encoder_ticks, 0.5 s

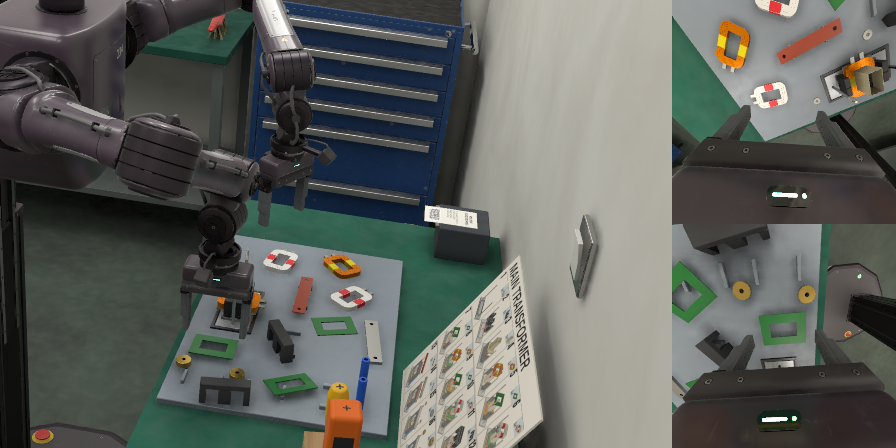R joints 100 35 -121 120 -64 -6 81, 366 -132 62, 0 0 -100, -100 -1 0, 88. L joints 110 42 -117 116 -72 8 -49, 424 167 144, 0 0 -100, -52 -86 0, 95. Torso joints 741. Base. Camera 618 -1462 975, -5 89 -46, 99 11 12
3183,2451,666,3416,1324,1982,2968,88,3302,2524,719,3367,1234,2134,1487,95,741,0,0,2048

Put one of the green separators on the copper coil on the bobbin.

3183,2453,666,3416,1325,1982,2966,88,3306,2611,713,3345,1205,2129,1586,95,741,0,0,2048
